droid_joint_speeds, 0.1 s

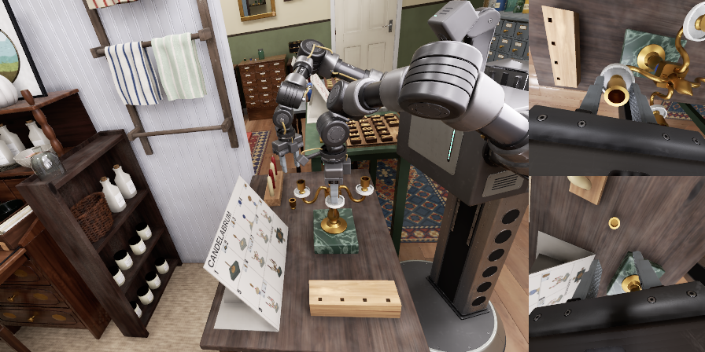R joints 124 29 -126 104 -65 25 50, 524 -253 224, -2 1 -100, -93 -36 2, 49. L joints 128 8 -114 106 -60 32 -13, 469 54 279, -1 -3 -100, -37 -93 3, 38. Torso joints 659. Base. Camera 718 703 780, -8 -86 -51, -97 18 -15

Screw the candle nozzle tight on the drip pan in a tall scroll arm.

[0.00, 0.01, 0.00, 0.01, 0.00, 0.00, 0.00, 0.56, -0.18, 0.02, 0.25, -0.06, -0.35, -0.07, 2.08, 0.65, 0.000, 0.000, 0.000, 0.00]
